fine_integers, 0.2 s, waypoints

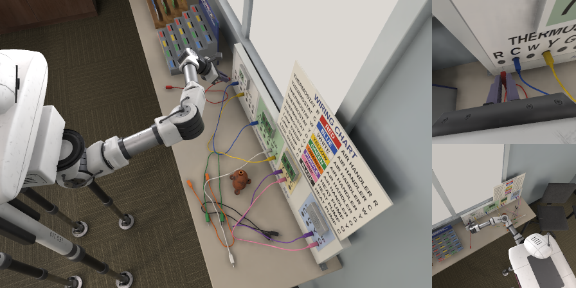R 764 467 878, 69 15 -70, 21 -98 0, 11. Base. Camera 609 -462 1850, 6 52 -85, 99 -12 0
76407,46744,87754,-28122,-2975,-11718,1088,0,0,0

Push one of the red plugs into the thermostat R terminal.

76741,46867,87774,-28328,-2879,-11417,0,22,9,-1
